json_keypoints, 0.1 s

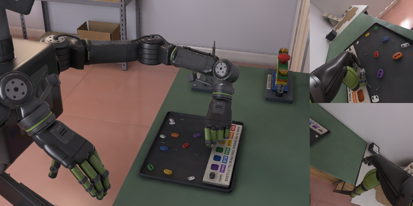R 384 -274 211, 0 0 -100, 100 0 0, 96, tips 15 -12 123, 21 106 124, 4 106 125, -13 107 122, -28 104 102. L 561 203 14, 1 -2 -100, -4 100 -2, 9, tips 17 -30 106, 18 -64 108, 7 -43 74, -10 -40 66, -22 -39 59. Base. Camera 745 -843 789, -28 81 -52, 94 33 0
{"right": {"points": [383.5, -273.7, 331.1, 325.9, -274.0, 210.9, 441.9, -273.9, 211.3], "thumb": [14.9, -12.0, 123.1], "index": [21.1, 105.6, 124.2], "middle": [4.0, 106.3, 125.3], "ring": [-12.5, 106.7, 121.6], "little": [-28.1, 104.4, 102.2]}, "left": {"points": [559.3, 206.0, 134.3, 560.1, 217.7, 14.0, 561.4, 188.8, 14.7], "thumb": [17.3, -29.7, 106.4], "index": [17.5, -64.1, 108.0], "middle": [6.5, -43.4, 74.1], "ring": [-9.7, -40.2, 65.7], "little": [-21.5, -39.2, 59.5]}, "base": [0.0, 0.0, 0.000]}

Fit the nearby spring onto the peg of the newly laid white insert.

{"right": {"points": [383.2, -273.8, 331.1, 325.8, -274.1, 210.8, 441.8, -273.9, 211.4]}, "left": {"points": [553.1, 228.2, 139.3, 552.8, 238.0, 19.0, 556.5, 213.5, 19.6], "thumb": [17.3, -34.7, 106.4], "index": [18.5, -59.1, 108.0], "middle": [6.5, -43.6, 73.6], "ring": [-9.7, -40.2, 65.8], "little": [-21.3, -39.2, 59.6]}, "base": [-0.1, -0.1, 0.000]}
